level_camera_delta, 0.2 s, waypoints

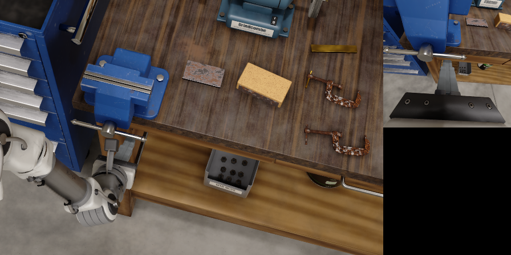R -61 1248 553, 19 59 78, 97 0 -24, 0. Camera 1262, 5 90 43, 100 -6 0

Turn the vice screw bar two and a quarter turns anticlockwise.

R507448500500500500500
